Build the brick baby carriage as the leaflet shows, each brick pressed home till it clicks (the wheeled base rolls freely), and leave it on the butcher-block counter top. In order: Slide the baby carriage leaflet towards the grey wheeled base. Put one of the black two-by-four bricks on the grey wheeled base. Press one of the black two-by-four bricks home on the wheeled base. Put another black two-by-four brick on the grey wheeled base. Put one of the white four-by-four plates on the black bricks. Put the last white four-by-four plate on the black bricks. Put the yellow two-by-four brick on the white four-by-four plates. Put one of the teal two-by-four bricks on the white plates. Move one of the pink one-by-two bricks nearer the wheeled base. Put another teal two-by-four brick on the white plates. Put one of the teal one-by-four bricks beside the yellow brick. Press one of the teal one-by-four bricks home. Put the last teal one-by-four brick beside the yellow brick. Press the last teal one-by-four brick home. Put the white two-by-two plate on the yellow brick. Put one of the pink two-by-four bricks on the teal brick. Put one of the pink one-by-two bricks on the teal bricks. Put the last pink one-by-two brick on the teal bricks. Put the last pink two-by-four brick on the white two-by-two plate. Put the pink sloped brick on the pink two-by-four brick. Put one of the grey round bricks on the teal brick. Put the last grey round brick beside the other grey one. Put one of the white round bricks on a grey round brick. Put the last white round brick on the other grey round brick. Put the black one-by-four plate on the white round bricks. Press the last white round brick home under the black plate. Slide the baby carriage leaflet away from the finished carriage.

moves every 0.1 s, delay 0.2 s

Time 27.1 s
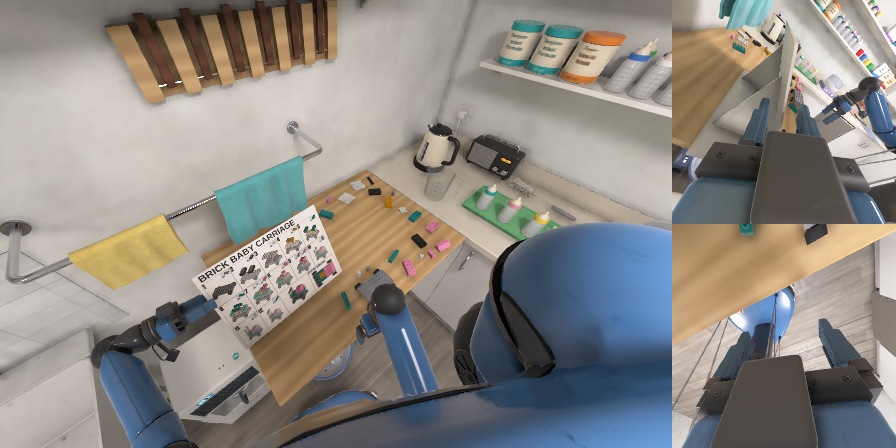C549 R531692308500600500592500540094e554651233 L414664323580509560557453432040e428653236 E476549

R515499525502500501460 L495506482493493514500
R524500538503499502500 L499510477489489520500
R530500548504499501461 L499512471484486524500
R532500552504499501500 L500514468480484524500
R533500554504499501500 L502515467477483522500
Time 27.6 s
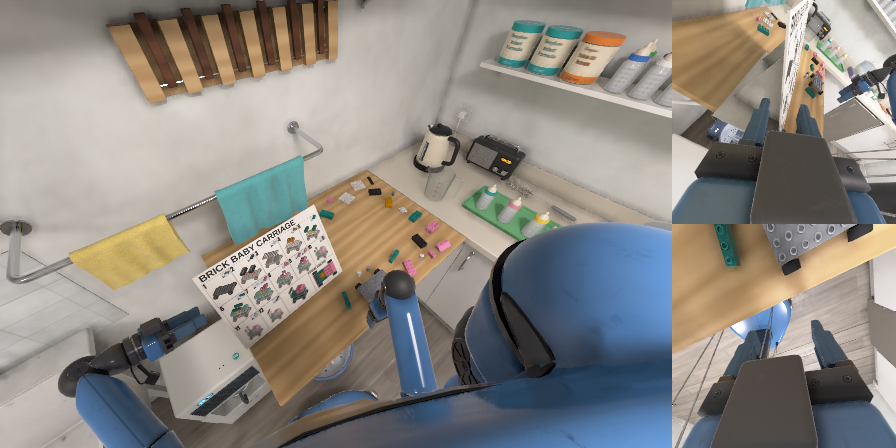C549 R541692324497600504591501540060e546654244 L409668310562541567579463450040e438656226 E476549

R533501555505499501500 L506516466474482520500
R532501554505499501500 L509517465473481517500
R532502554505499501500 L512517462472480513500
R533502554505499502500 L515518460471479510500
R532503554505499502500 L519520457470479507500
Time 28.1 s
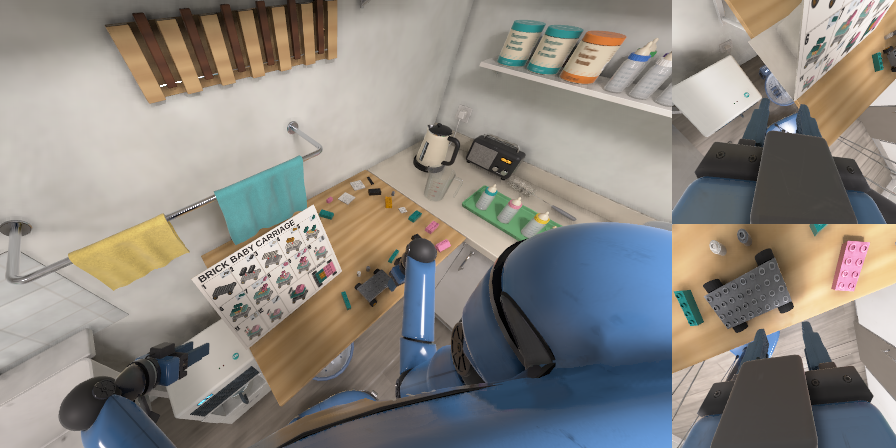C549 R557693350494599511591501542049e545656266 L411676292521583552598481492040e454656214 E476549

R532503555505499501500 L522523454471479504500
R532504555505499501500 L520524456476482502500
R532504555505499502500 L516523461482487500500
R531505554505499502500 L510518471489492499500
R531505553505499501500 L505513480493495499500
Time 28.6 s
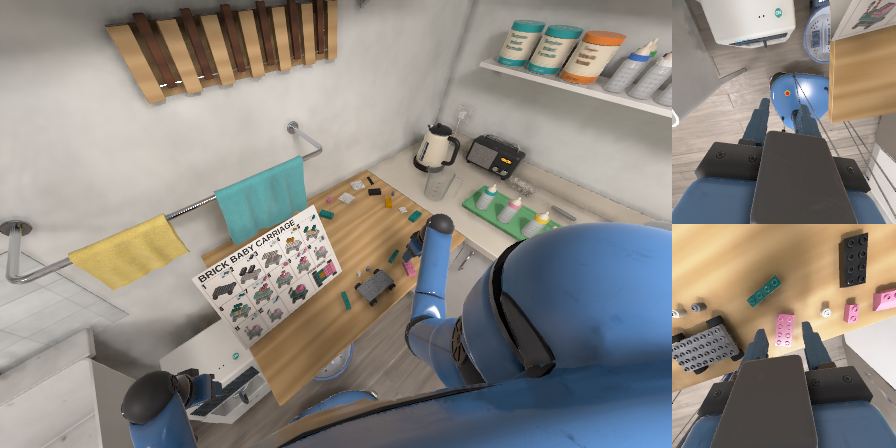C549 R576695380490598519590501544049e554651292 L421687268499600509594498534040e459652198 E476549

R528505548504499501500 L502507490
R523506540503499501500
R514509527503500500500 L500500500
R507511515502500500500
R502508505
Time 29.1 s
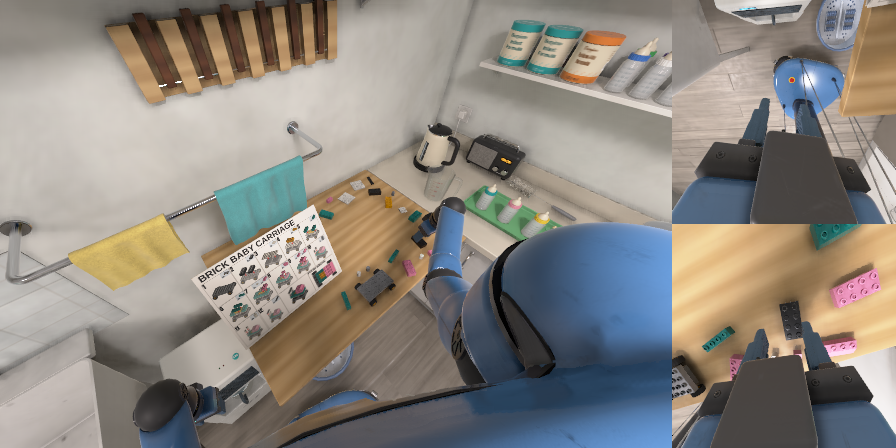C549 R591699406486596525589500546049e568634318 L423692261500600500592500540040e461651192 E476549

hold
hold
hold
R499500501
hold
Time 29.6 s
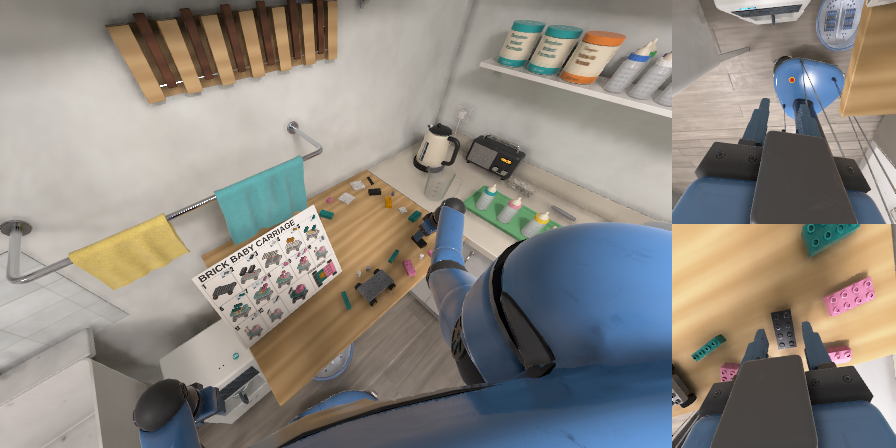C549 R592701408486596526589500546049e569632320 L423692261500600500592500540040e461651193 E476549

hold
hold
R499508500
R498516501500499500500
R499517502
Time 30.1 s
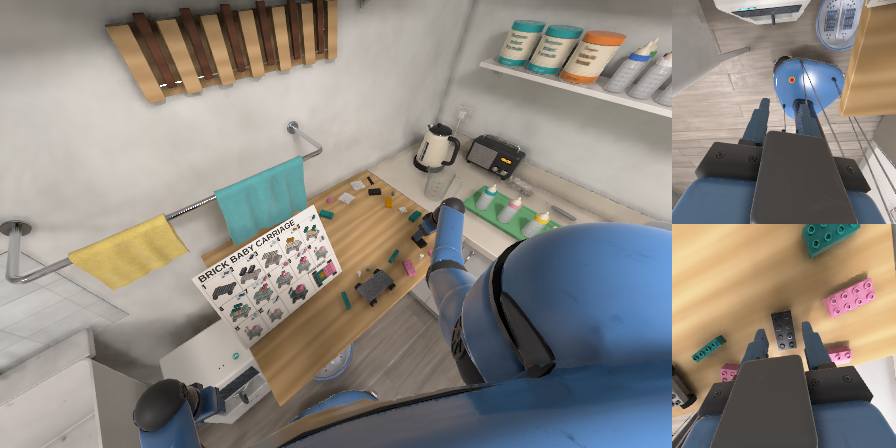C549 R592701408487596526589500546049e569632320 L423692261500600500592500540040e461651193 E476549

R500514501501500500460
R500509500501500500460
R500503499500500500460
R500500500
hold
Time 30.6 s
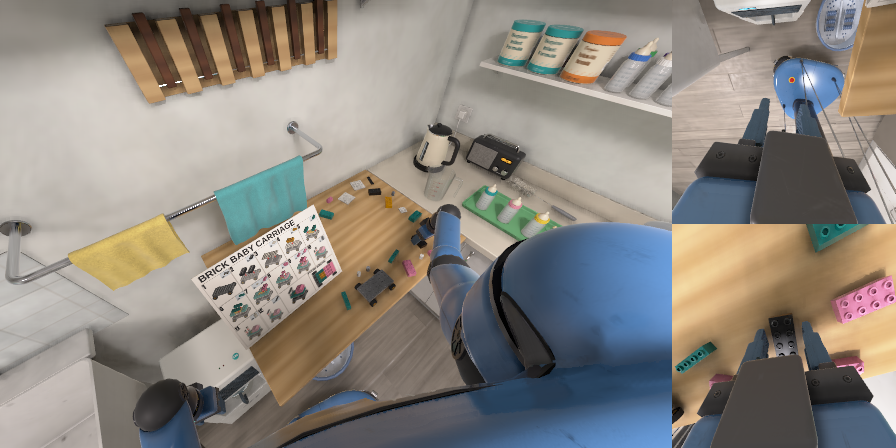C549 R592709408486595526588500547049e570630322 L423692261500600500592500540040e461651193 E476549

hold
hold
R500500500500500500460
hold
hold
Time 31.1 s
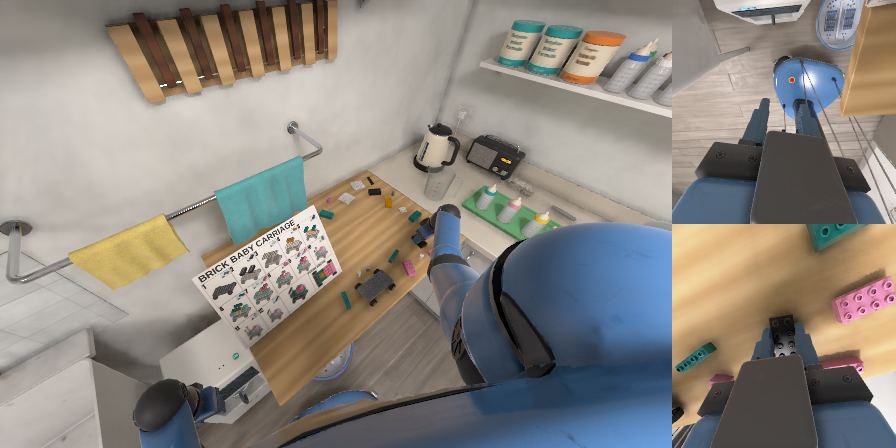C549 R592709408486595526588500547031e570630322 L423692261500600500592500540040e461651193 E476549

R500487499
R498475498
R491476491
R483483483500499500500
R472488473500498500500
R463491464499497500500
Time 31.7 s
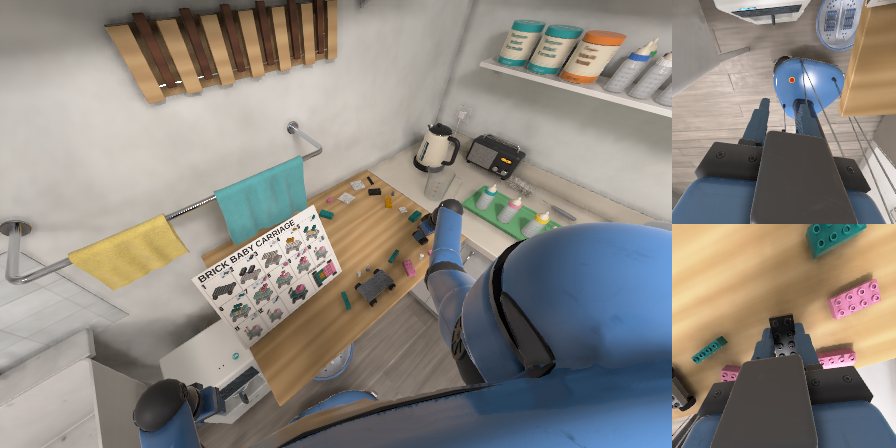C549 R590701407486595526588500547030e567634318 L423692261500600500592500540040e461651193 E476549

R458494459499496501500
R456494457500497501500
R455495457500497500500
R455497457499496501500
R455498457499496501500
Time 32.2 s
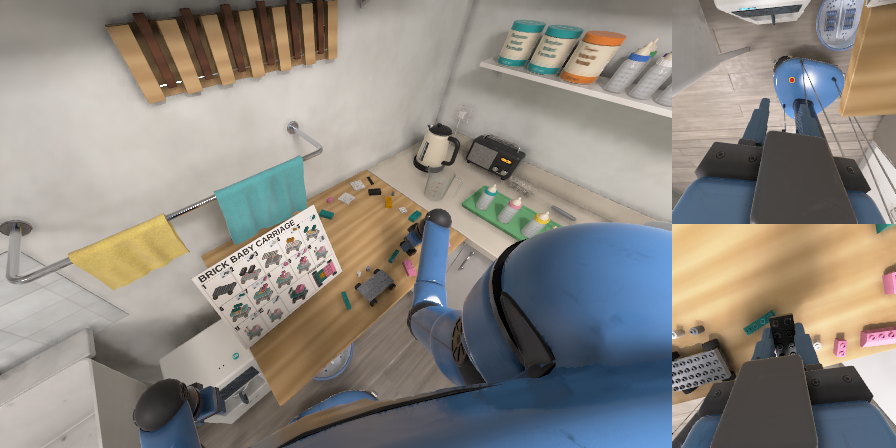C549 R570696388485595526586499551030e555649297 L423692261500600500592500540040e461651193 E476549

R455498457500497501500
R455499456500497500500
R457501458500497500500
R462502463499497501500
R469503470499497501500
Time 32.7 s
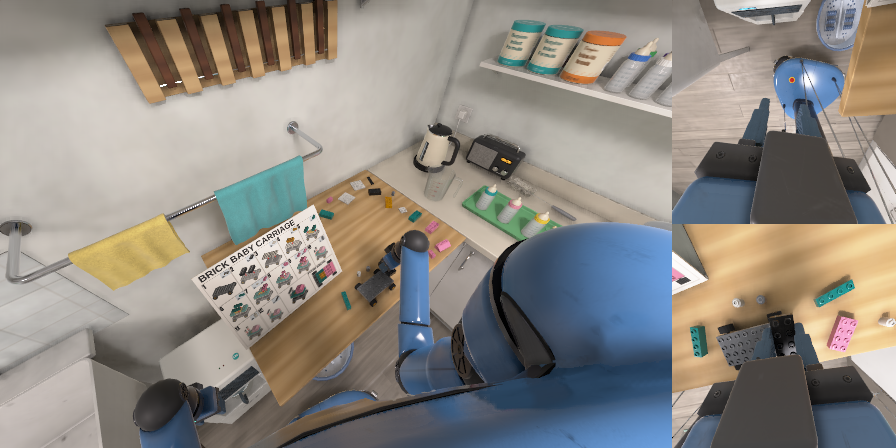C549 R545694364484595525583499556030e546656272 L423692261500600500592500540040e461651193 E476549

R480507481
R490511490
R496509497
hold
hold
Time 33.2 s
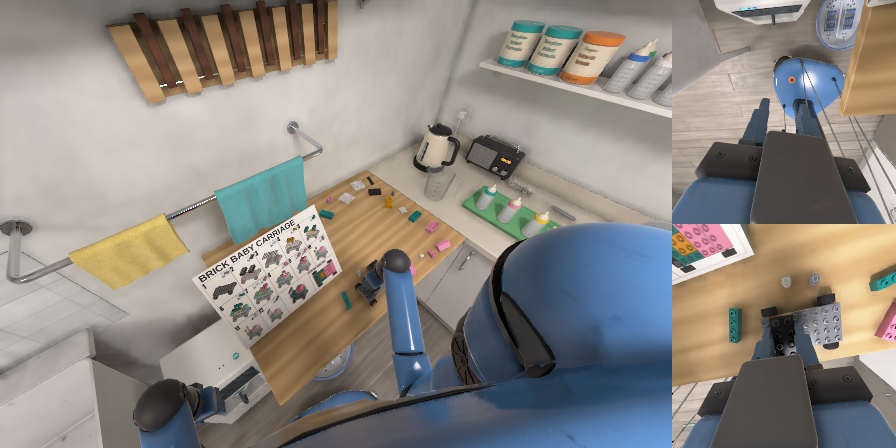C549 R531698351483596524581500559030e545656258 L423692261500600500592500540040e461651193 E476549

hold
hold
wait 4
R500500497500498500500
R500501496500496500500
R501502497
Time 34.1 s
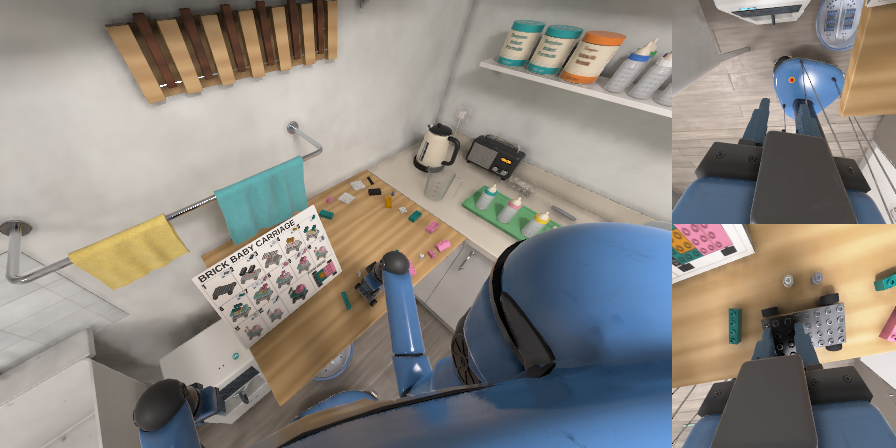C549 R531698351483596524581500559030e545656258 L423692261500600500592500540040e461651193 E476549

R501503499
R500502500
R500502500
R500502500
R500502500
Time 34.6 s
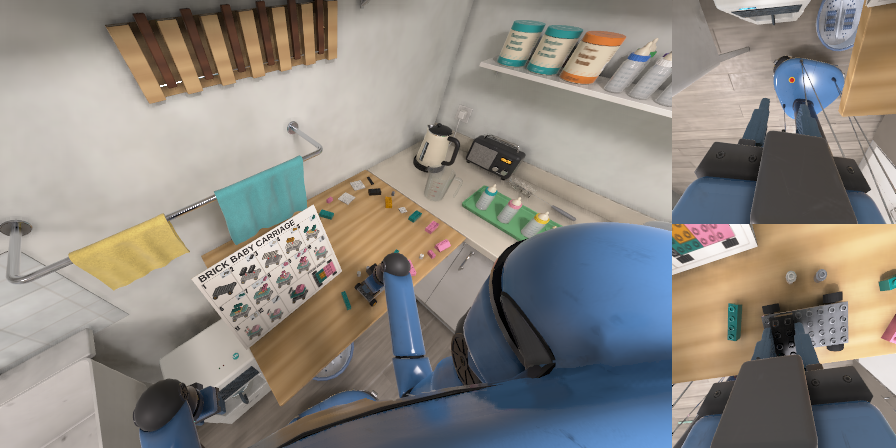C549 R531699349482596523579500562030e545656257 L423692261500600500592500540040e461651193 E476549

hold
R500503500
R500506500
R500509500
R499513500
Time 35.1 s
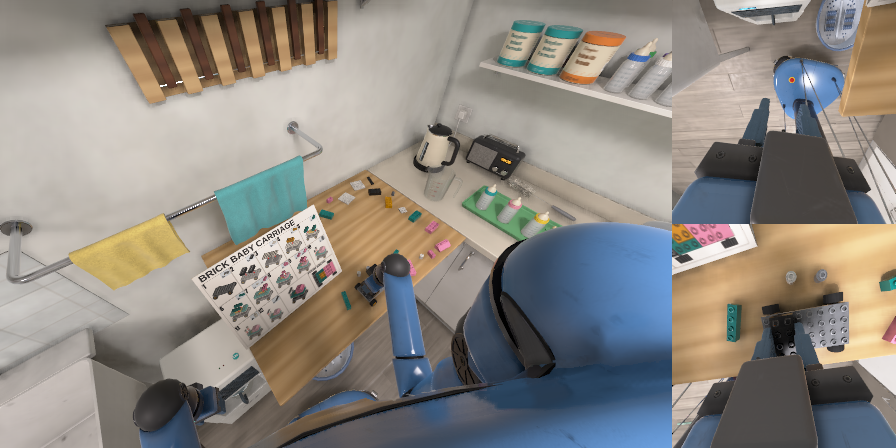C549 R531700350482595524579500562030e545656257 L423692261500600500592500540040e461651193 E476549

R499517500
R500517501
hold
hold
hold
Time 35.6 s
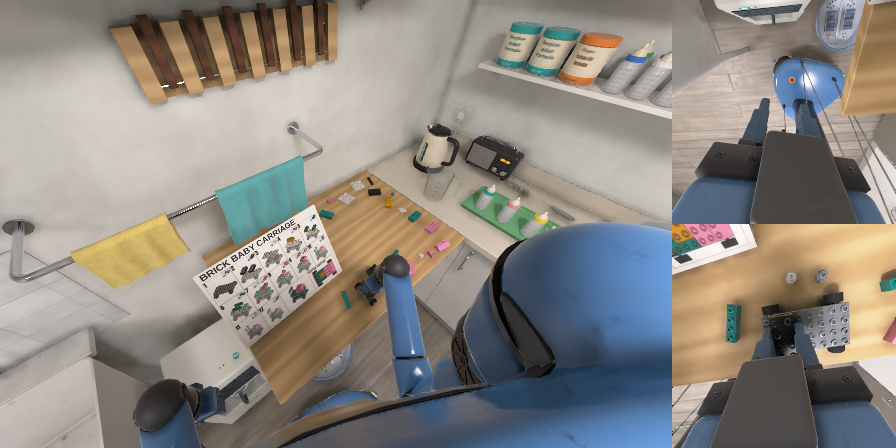C549 R531701351481595525579499562030e545656259 L423692262500600500592500540040e461651195 E476549

hold
hold
R499517500
R499518500
R499519501
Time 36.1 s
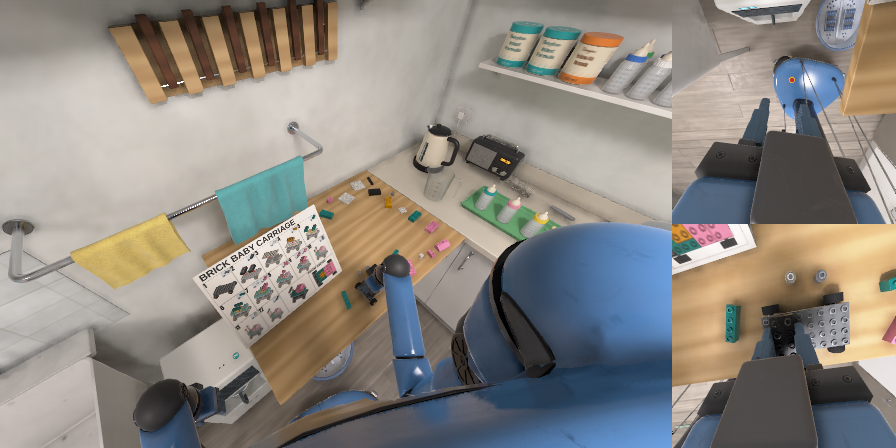C549 R531701351481595525579499562030e545656258 L423692262500600500592500540040e461651194 E476549

R499519501
hold
hold
hold
R500510500
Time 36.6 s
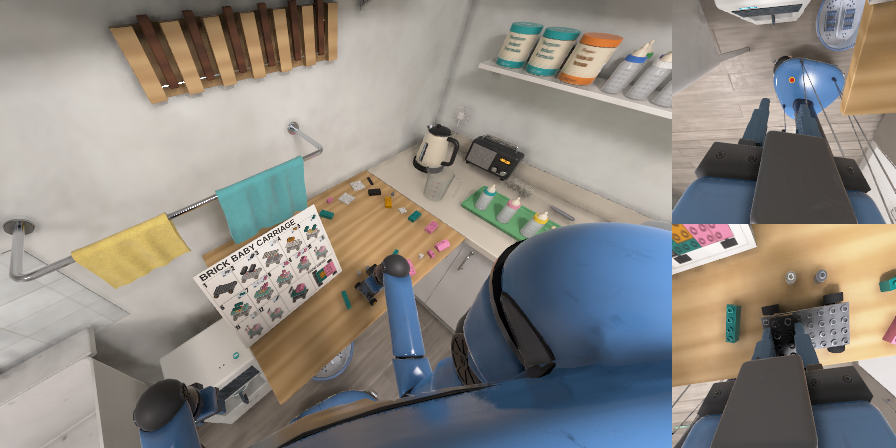C548 R531701351482595525579499562030e545656259 L423692262500600500592500540040e461651195 E476549

R500502499498500500515
R500500500498500499513
R500500500499500499500
hold
R500497498
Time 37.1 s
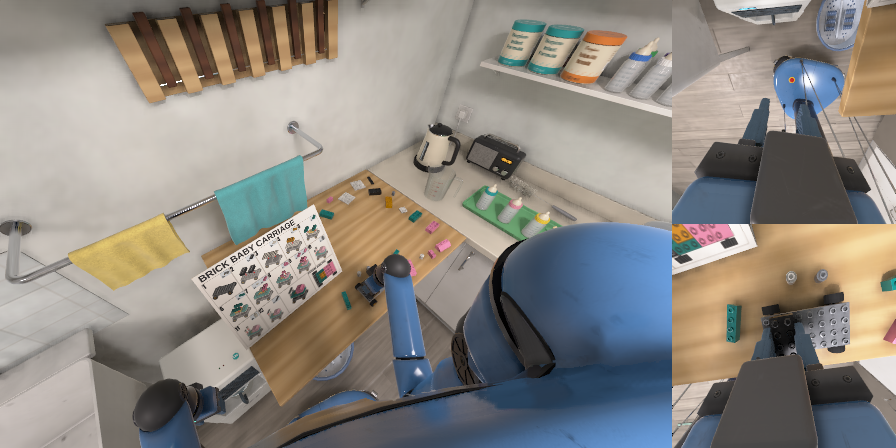C549 R531700349482595523579500561037e545656256 L423692261500600500592500540040e461651192 E476549

R500490499
R500483501500500500464 L500500500
R501485501497500497500
R501492500493500494500
R501498498489500492500
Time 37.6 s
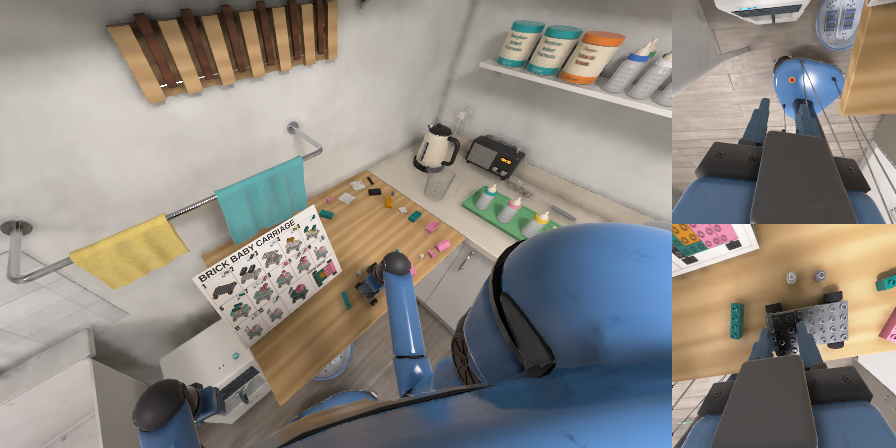C549 R531696350482596523579500561029e545656258 L423692261500600500592500540040e461651193 E476549

R502500498486500490500
R501502498488500491500
R501504499492500493500
R501503499496500496500
R500501499498500499500
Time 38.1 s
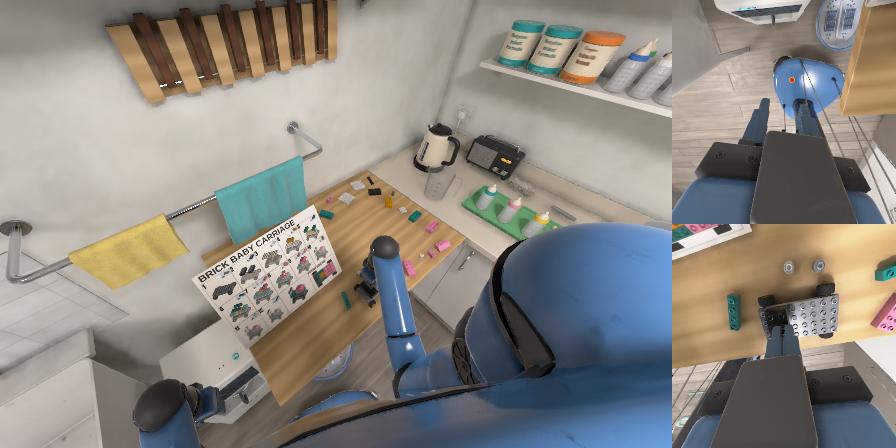C549 R532695348497600504579500561005e544656269 L423692261500600500592500540040e461651193 E476549

hold
hold
hold
R498501498
R496502497
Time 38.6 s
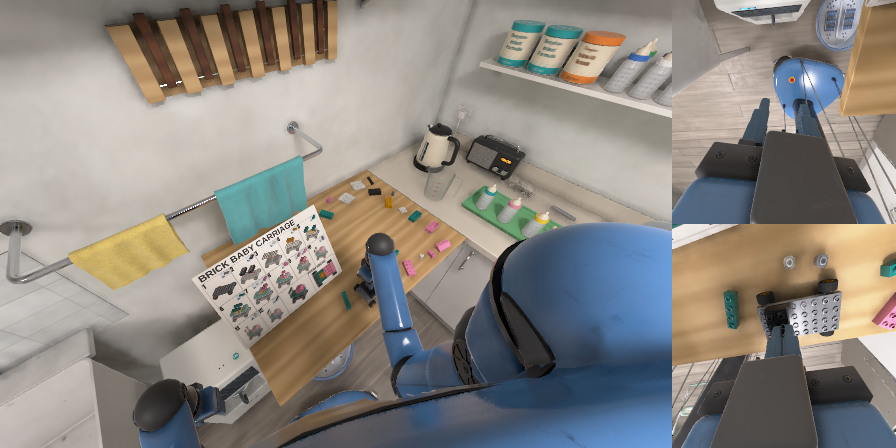C549 R532695348500600500579500561005e543656272 L423692261500600500592500540040e461651193 E476549

R497502498
R499503499
R500508499
R500512500
R500514500
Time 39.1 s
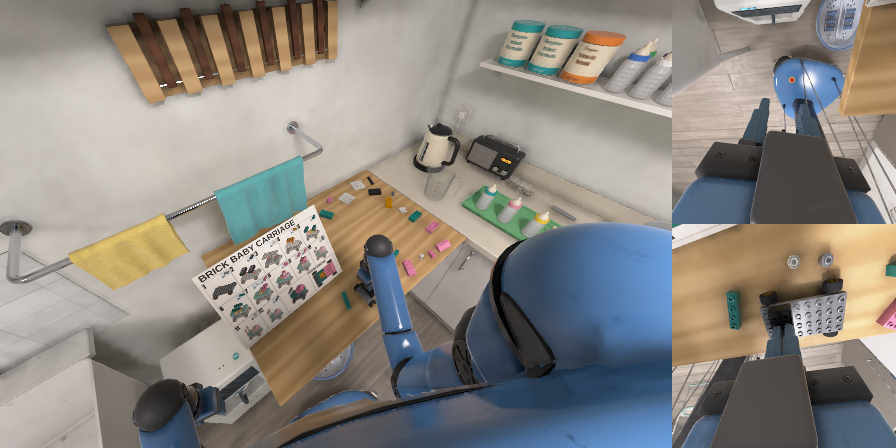C549 R531697347500600500579500561005e543656271 L423692261500600500592500540040e461651193 E476549

R500517500
hold
R501516500
hold
hold
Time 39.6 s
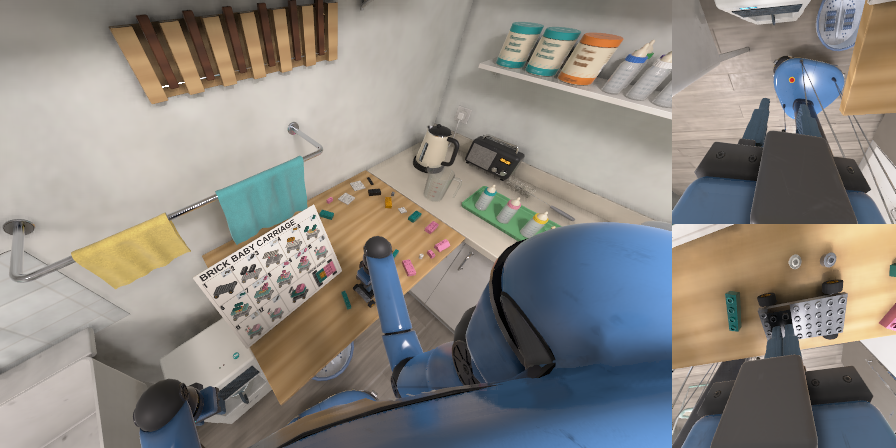C548 R531698349500600501579500561005e544656272 L423692262500600500592500540040e461651195 E476549

hold
hold
hold
hold
hold
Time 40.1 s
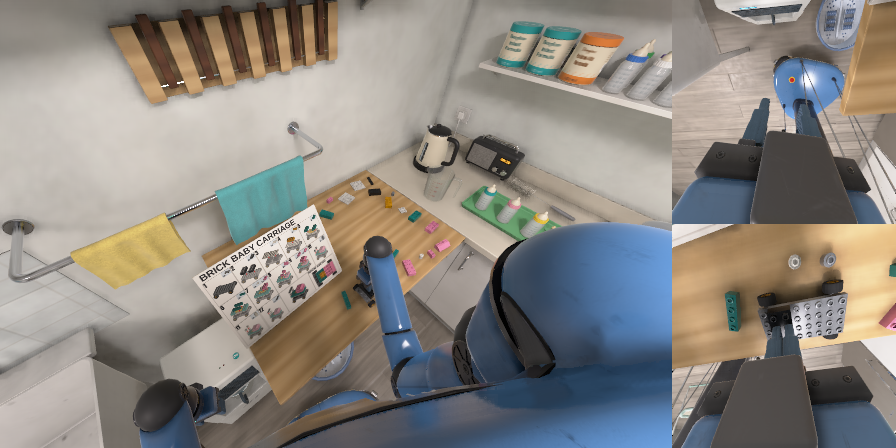C549 R531698349500600501579500561005e544656272 L423692262500600500592500540040e461651194 E476549

hold
R501505500
R502495500500500500540
R508489500500500500540
R516487497500501500540
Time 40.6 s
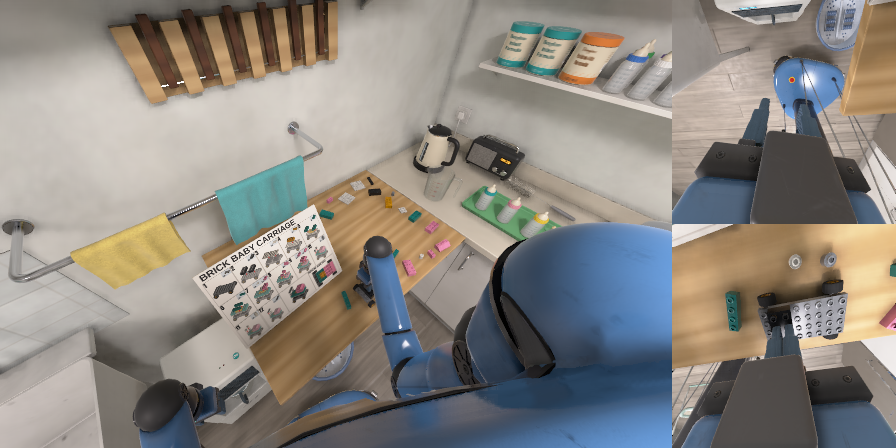C549 R531698348500600500579500561005e544656272 L423692261500600500592500540040e461651194 E476549

R530491494500502500538
R543497492500502500500
R552501492500503500500
R558502493500503500500
R560503493500503499500
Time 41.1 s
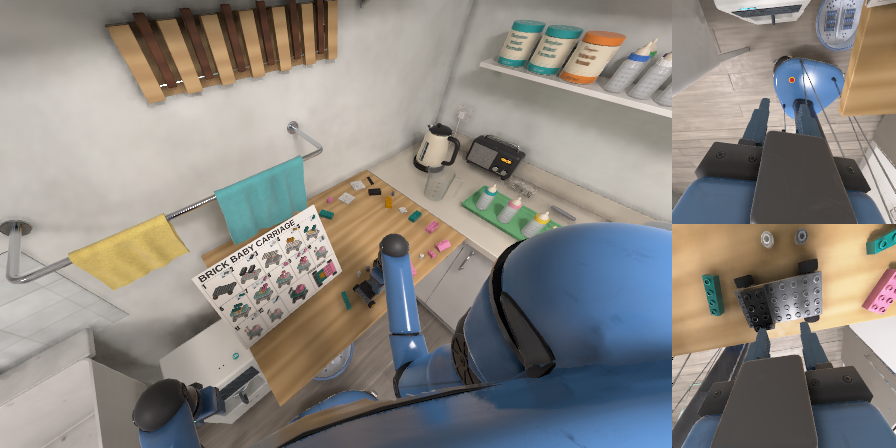C549 R544694346500600500580500560045e545656269 L423692261500600500592500540040e461651193 E476549

R560503492500504499500
R559503492500504499500
R559504491500503499500
R560505491500503499500
R560505491500503499500
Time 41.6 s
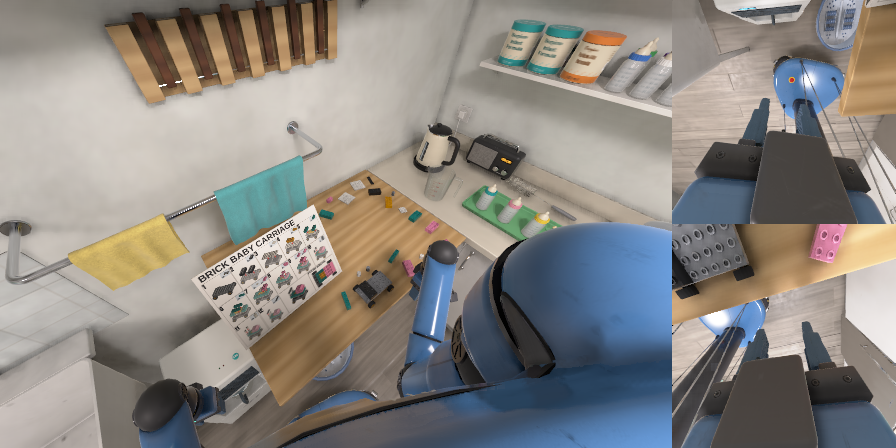C549 R576695340499600500584501554050e547656269 L423692261500600500592500540040e461651193 E476549

R560505492500503498500
R560506493500504498500
R559507492500504499500
R559507492500503499500
R554506493500503499500
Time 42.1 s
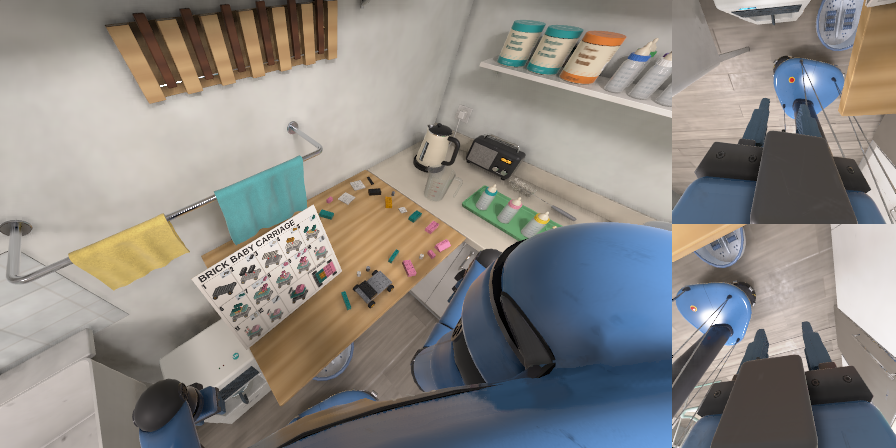C549 R608698335499600500587500549050e556655276 L423692261500600500592500540040e461651193 E476549

R547506493500503499500
R535505495
R523503497499501499500
R511500499
R503499500
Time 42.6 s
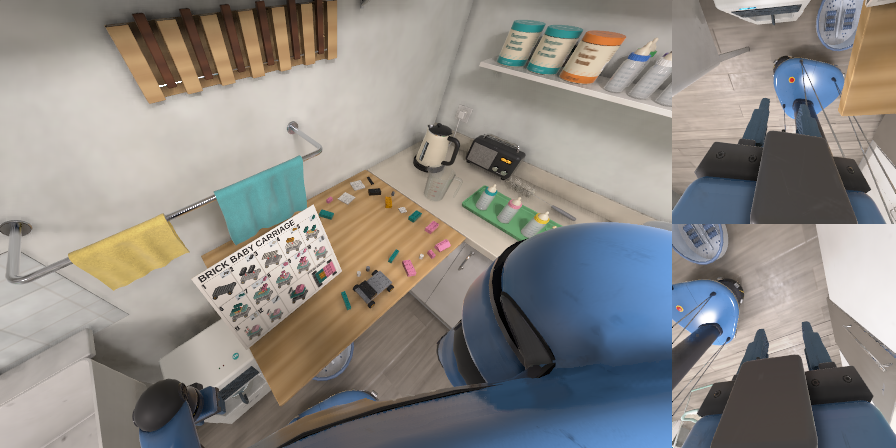C549 R635702331499600501590500544050e571650283 L423692261500600500592500540040e461651193 E476549

hold
hold
hold
B500498502
B499496506
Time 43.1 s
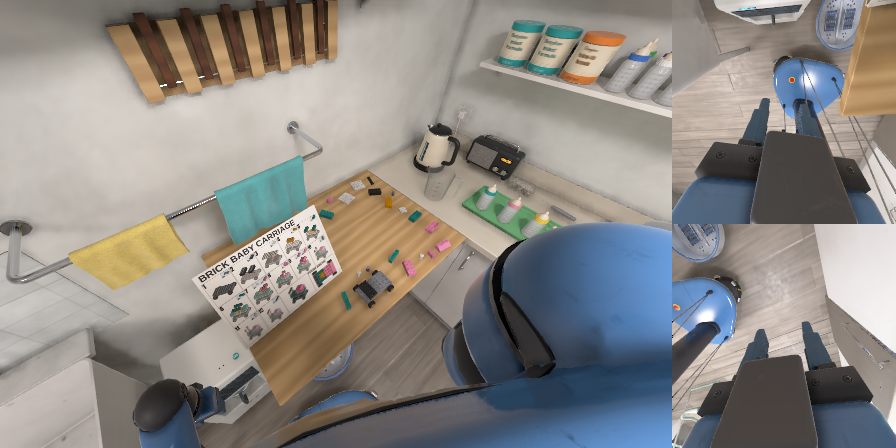C549 R638702331500600500590500544050e573649284 L423692261500600500592500540040e461651193 E476549

B498492510
B497489513
B496485517
B495483521
B495480524
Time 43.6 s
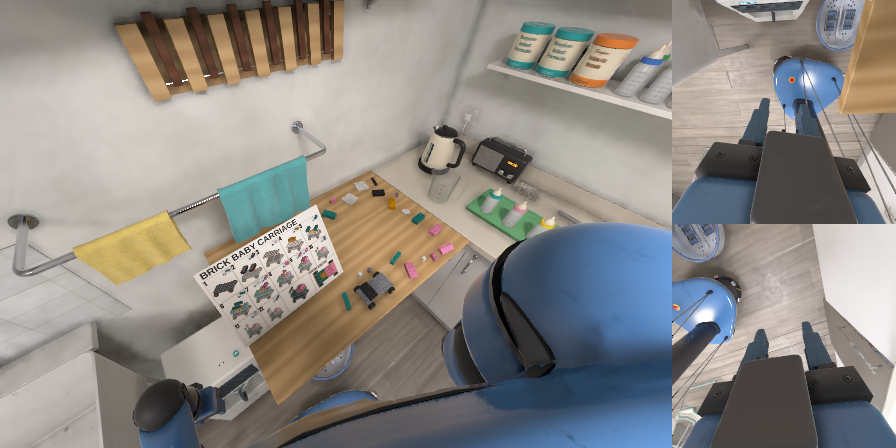C549 R638702331500600500590500544050e573649284 L423692261500600500592500540040e461651193 E476549

B494477527
B493473531
B493471535
B493469538
B492466540
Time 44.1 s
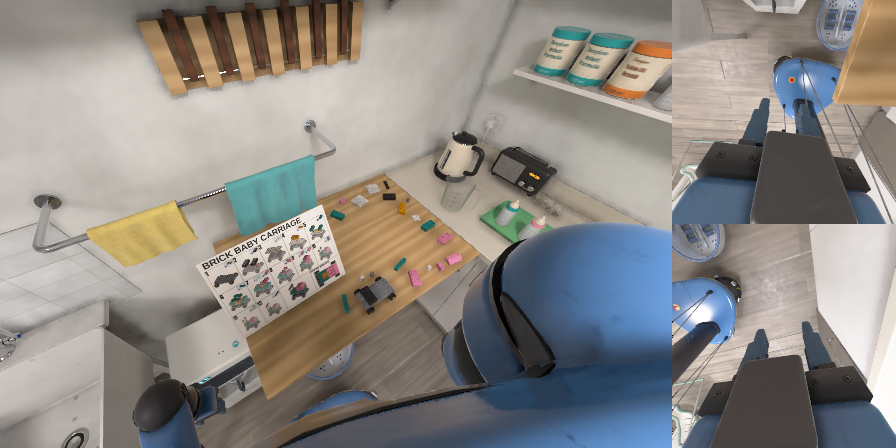C549 R638702331500600500590500544050e573649283 L423692261500600500592500540040e460651193 E476549

B491464543
B491462546
B491460547
B490459549
R501501501 B490458551
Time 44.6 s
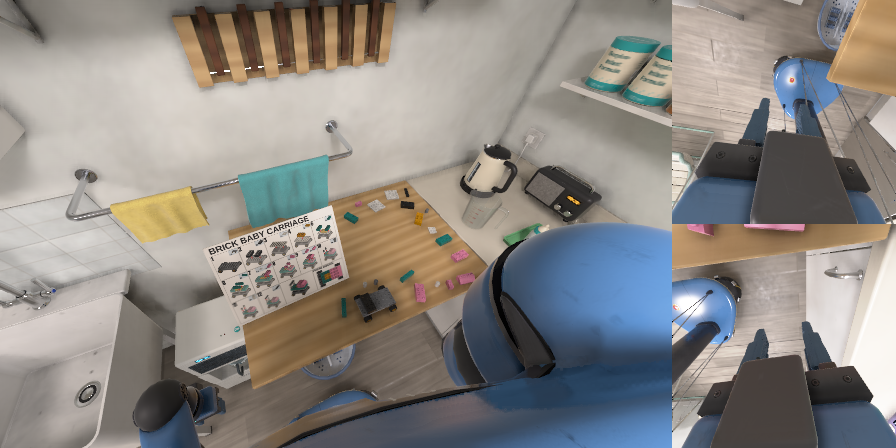C549 R638702331500600500590500544050e572649283 L423692261500600500592500540040e458651194 E476549

B490456553
B490454554
B490454554
B490454555
B489453556
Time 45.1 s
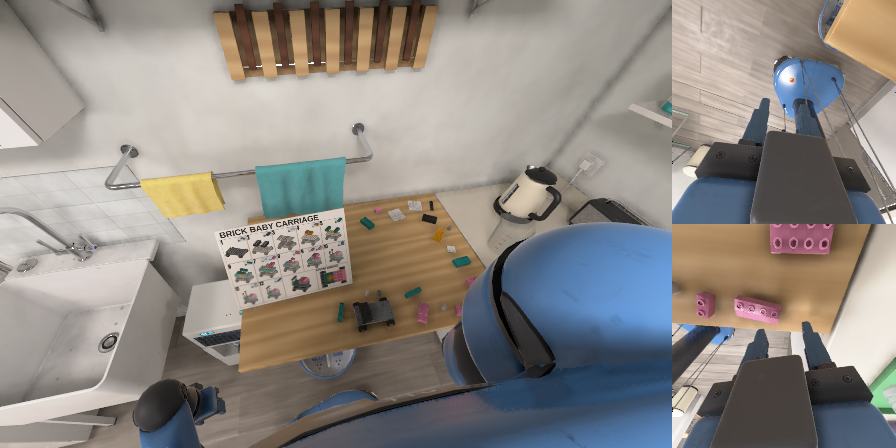C549 R638702331500600500590500544050e572649283 L423692261500600500592500540040e458651194 E476549

B489453556
B490453556
B490454555
B489455554
B490456553
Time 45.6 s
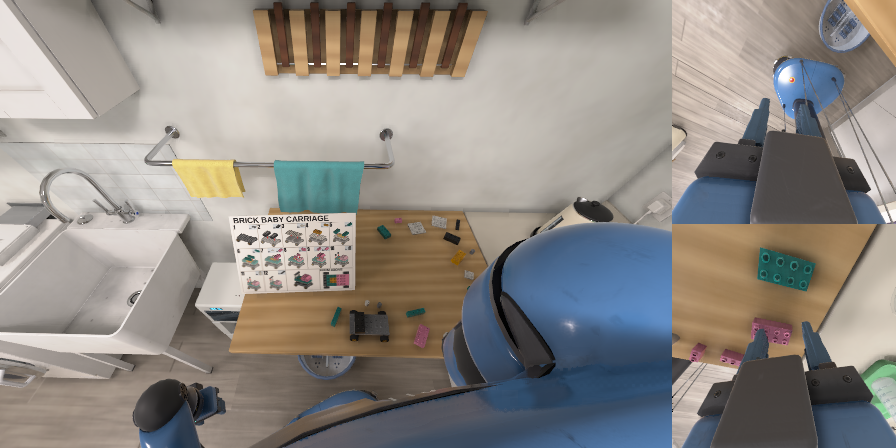C549 R638702331500600500590500544050e572649283 L423692261500600500592500540040e458651194 E476549

B490456552
B490457551
B490459549
B491461547
B492463544
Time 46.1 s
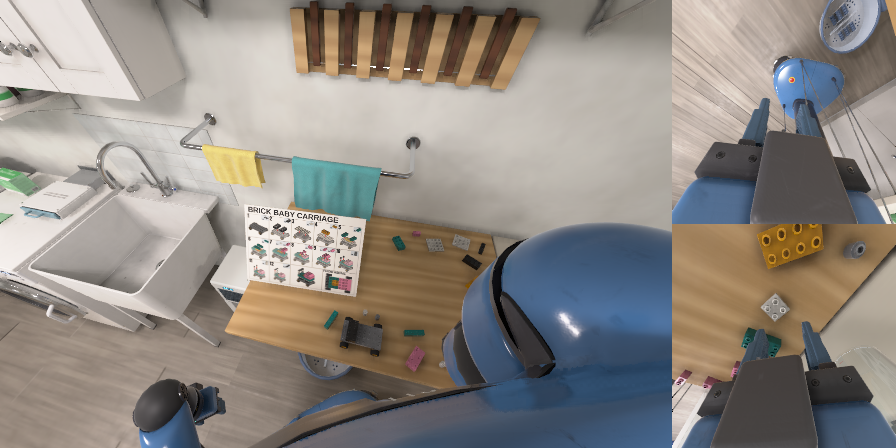C549 R638702331500600500590500544050e572649283 L423692261500600500592500540040e458651193 E476549

B492465542
B492468539
B492470536
B493472533
B494475530
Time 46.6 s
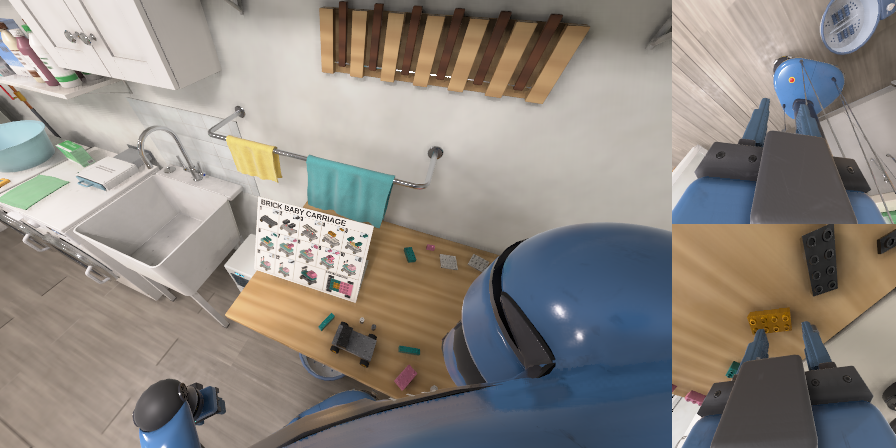C549 R638702331500600500590500544050e572649283 L423692261500600500592500540040e459651193 E476549

B495478526
B495481523
B496484519
B497488515
B497491512
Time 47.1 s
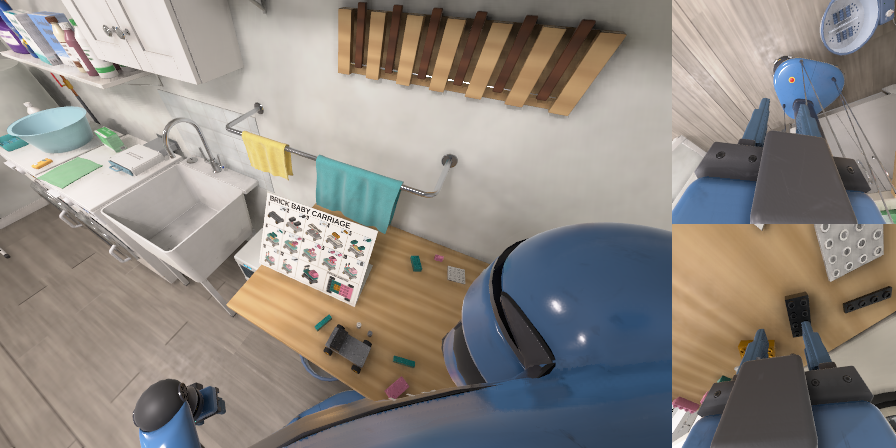C549 R637703331500600500590500544050e572649283 L423692261500600500592500540040e459651193 E476549

B498494508
B499496504
hold
hold
hold
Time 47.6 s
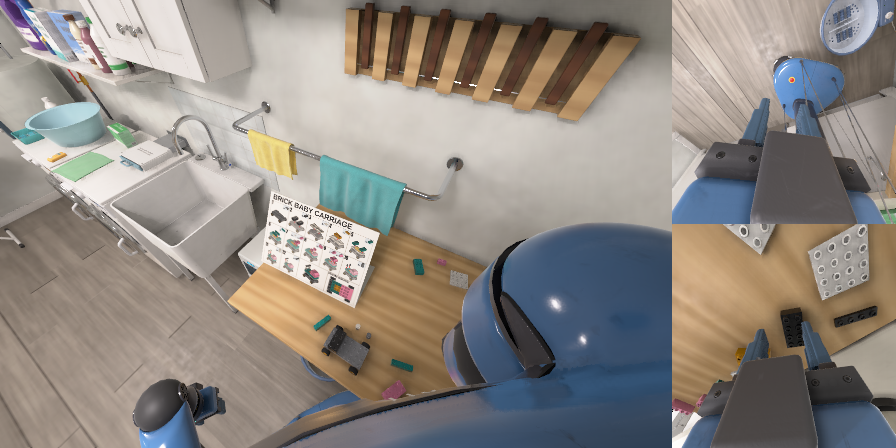C549 R638702331500600500590500544050e573649284 L423692261500600500592500540040e461651193 E476549

E489506
E464521
E433539
E410553
E405555
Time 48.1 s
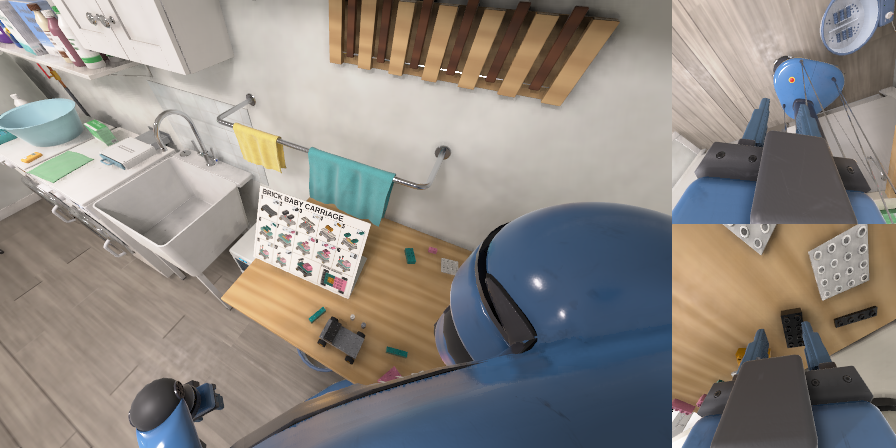C552 R629701343500600500586500551050e568648291 L421691255500600500588500548040e464650190 E471552

E421546
hold
hold
hold
hold
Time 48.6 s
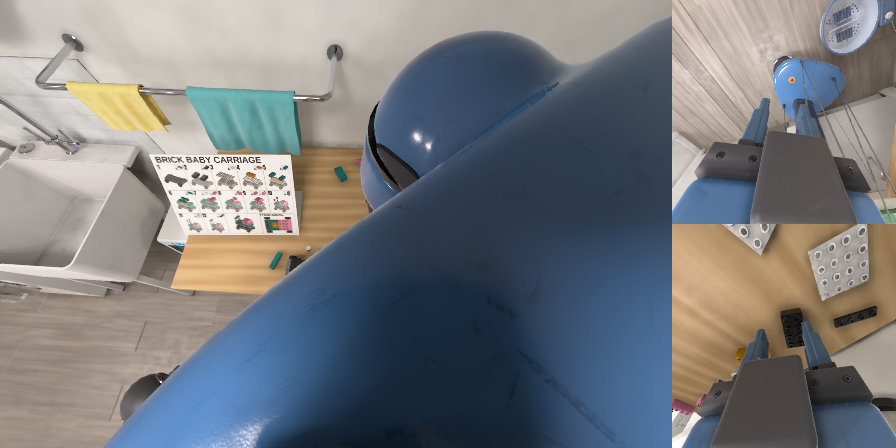C565 R574697388500600500558500581050e539644317 L418687225500600500562500579040e484646183 E447565

hold
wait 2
R507499501
R513499501500501500500
R509500501
R503500500
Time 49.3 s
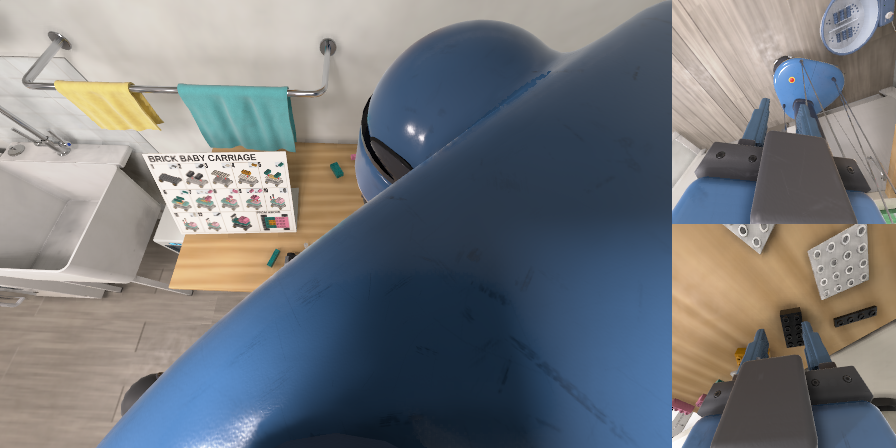C566 R573697390500600500557500582050e539644318 L418687224500600500561500579040e484645183 E447566

hold
hold
hold
R502504501
R504508502
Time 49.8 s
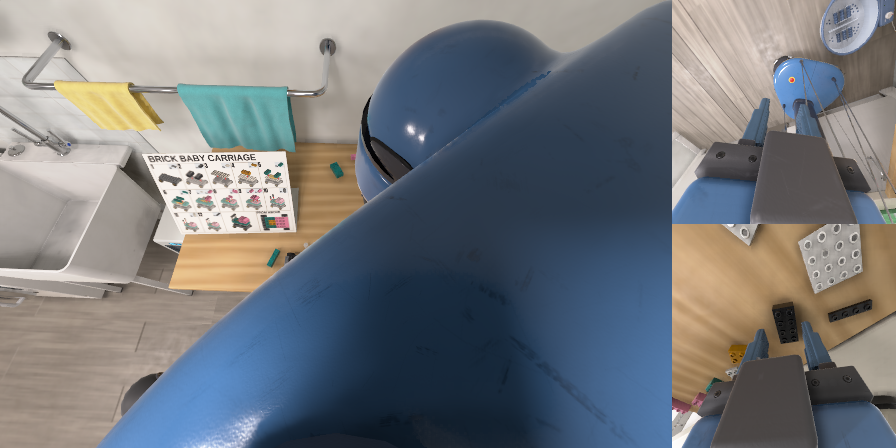C566 R575697390500600500558500581050e540643319 L418687224500600500561500579040e484645183 E447566

R503509502
R501509501
R500511500
R499512500500500500460
R499508500500500500460
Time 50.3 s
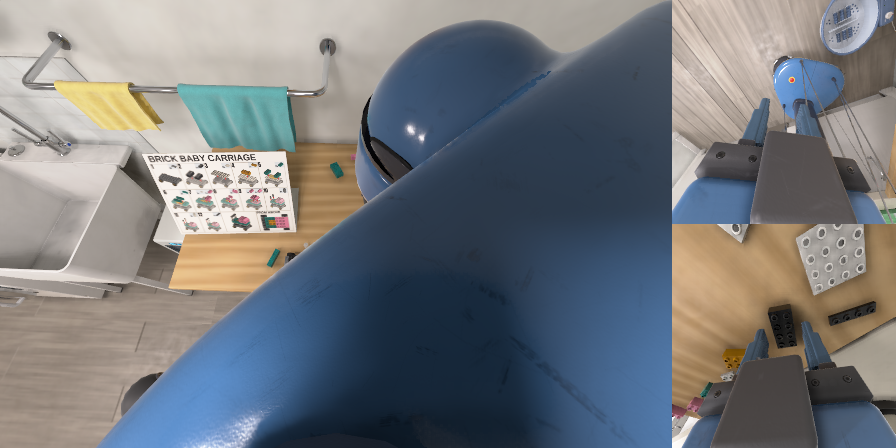C566 R576701390500600500558500581050e540643319 L418687224500600500561500579040e484645183 E447566

R500504500500500500460
hold
hold
R500499500501500500461
hold
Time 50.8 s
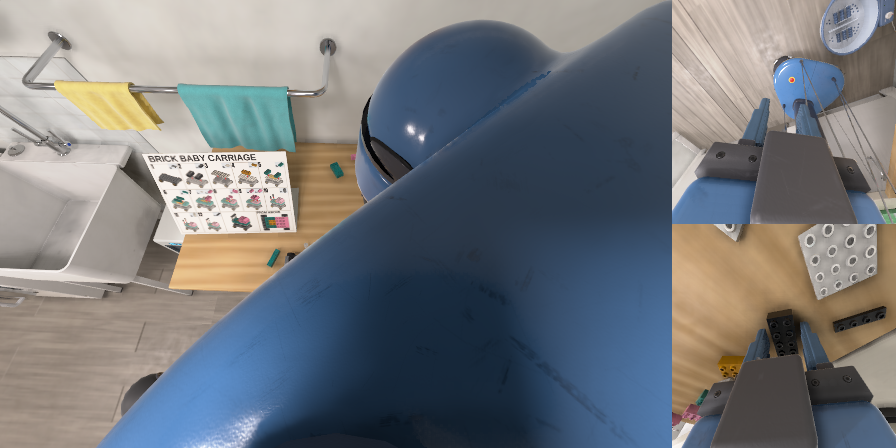C566 R576705390500600499558501581032e540643320 L418687224500600500561500579040e484645183 E447566

hold
hold
hold
R500487500
R498476499
R490478495499502500500
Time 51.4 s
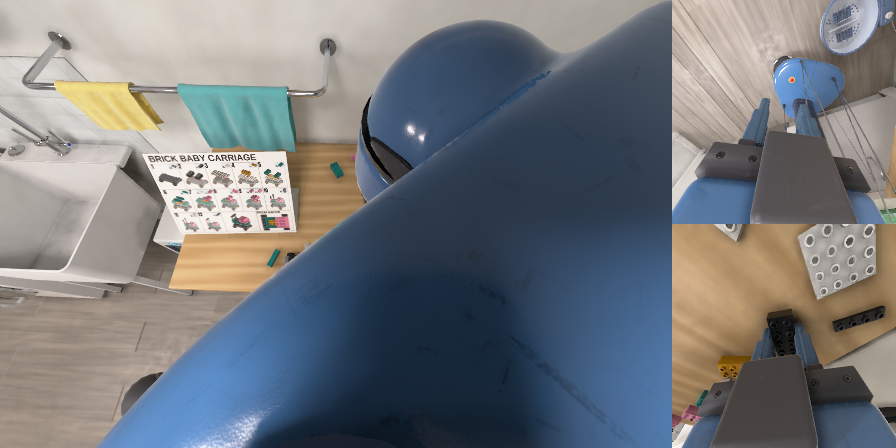C566 R576705390500600500558500581030e540643319 L418687224500600500561500579040e484645183 E447566

R479487489499505500500
R466494483500508500500
R455498478500511500500
R449499475500513500500
R446499474500513501500
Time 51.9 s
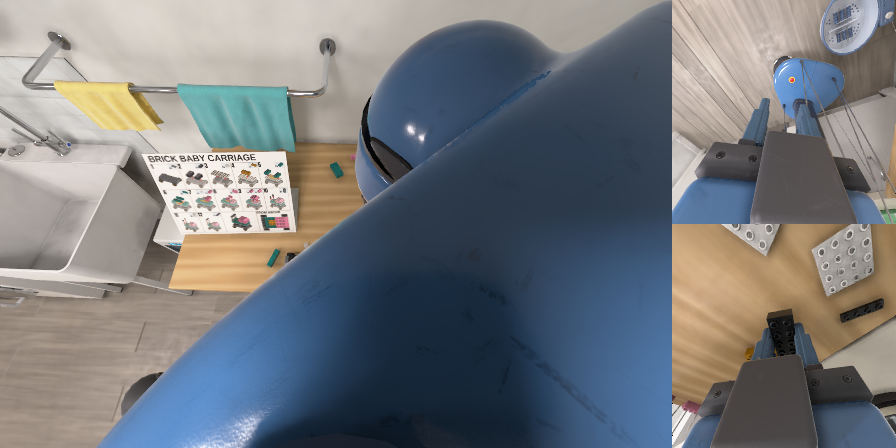C566 R567696386500600500564500577030e535646313 L418687224500600500561500579040e484645183 E447566

R445500474500514501500
R444500474499515501500
R444500474499515501500
R445500474500515501500
R445500473500515501500
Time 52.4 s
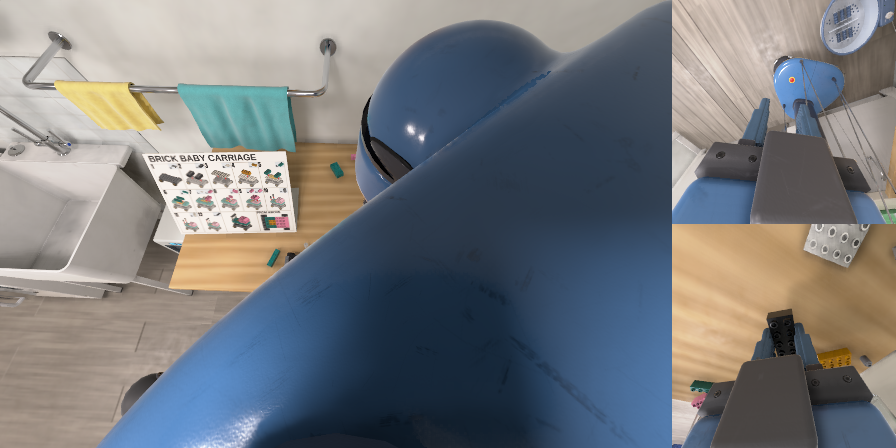C566 R538695373501600500582499558030e525651295 L418687225500600500561500579040e484645183 E447566

R446499471500515501500
R447499468500516501500
R449500465499516501500
R454500461499515501500
R459499456500514501500
